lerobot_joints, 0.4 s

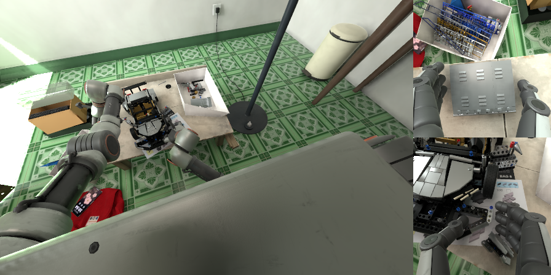R joints 1 -5 -44 106 -21 -66 109, 532 21 38, 69 25 -68, 40 -91 6, 45, tips 0 -32 145, 23 30 146, 0 30 146, -23 30 146. L joints 55 -4 -3 29 -25 -84 173, 730 367 25, 3 42 -91, 97 -23 -8, 126, tips 0 73 145, 23 -71 147, 0 -71 147, -23 -71 147. Torso joints 167. Base. Camera 112 -22 659, 46 -16 -87, -34 -94 0
{"right_j1.pos": 1.2, "right_j2.pos": -4.8, "right_j3.pos": -43.6, "right_j4.pos": 105.6, "right_j5.pos": -20.8, "right_j6.pos": -65.8, "right_j7.pos": 108.5, "right_grip.pos": 36, "right_thumb_x.pos": 0.0, "right_thumb_y.pos": -32.5, "right_thumb_z.pos": 145.0, "right_index_x.pos": 23.0, "right_index_y.pos": 30.3, "right_index_z.pos": 146.3, "right_middle_x.pos": 0.0, "right_middle_y.pos": 30.3, "right_middle_z.pos": 146.3, "right_ring_x.pos": -23.0, "right_ring_y.pos": 30.3, "right_ring_z.pos": 146.3, "left_j1.pos": 54.7, "left_j2.pos": -3.6, "left_j3.pos": -2.7, "left_j4.pos": 28.9, "left_j5.pos": -25.1, "left_j6.pos": -84.5, "left_j7.pos": 172.7, "left_grip.pos": 100, "left_thumb_x.pos": 0.0, "left_thumb_y.pos": 72.5, "left_thumb_z.pos": 145.2, "left_index_x.pos": 23.0, "left_index_y.pos": -70.8, "left_index_z.pos": 146.5, "left_middle_x.pos": 0.0, "left_middle_y.pos": -70.8, "left_middle_z.pos": 146.5, "left_ring_x.pos": -23.0, "left_ring_y.pos": -70.8, "left_ring_z.pos": 146.5, "t1.pos": 167.2, "forward.pos": 0.0, "left.pos": 0.0, "turn_left.pos": 0.0}

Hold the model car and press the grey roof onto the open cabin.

{"right_j1.pos": 1.2, "right_j2.pos": -4.7, "right_j3.pos": -43.7, "right_j4.pos": 105.6, "right_j5.pos": -20.7, "right_j6.pos": -65.8, "right_j7.pos": 108.5, "right_grip.pos": 36, "right_thumb_x.pos": 0.0, "right_thumb_y.pos": -33.1, "right_thumb_z.pos": 144.6, "right_index_x.pos": 23.0, "right_index_y.pos": 30.7, "right_index_z.pos": 146.4, "right_middle_x.pos": 0.0, "right_middle_y.pos": 30.7, "right_middle_z.pos": 146.4, "right_ring_x.pos": -23.0, "right_ring_y.pos": 30.7, "right_ring_z.pos": 146.4, "left_j1.pos": 54.9, "left_j2.pos": -3.8, "left_j3.pos": -2.2, "left_j4.pos": 28.6, "left_j5.pos": -25.5, "left_j6.pos": -84.3, "left_j7.pos": 172.7, "left_grip.pos": 96, "left_thumb_x.pos": 0.0, "left_thumb_y.pos": 67.5, "left_thumb_z.pos": 145.2, "left_index_x.pos": 23.0, "left_index_y.pos": -71.5, "left_index_z.pos": 147.3, "left_middle_x.pos": 0.0, "left_middle_y.pos": -71.5, "left_middle_z.pos": 147.3, "left_ring_x.pos": -23.0, "left_ring_y.pos": -56.9, "left_ring_z.pos": 149.5, "t1.pos": 167.0, "forward.pos": 0.0, "left.pos": 0.2, "turn_left.pos": 0.0}
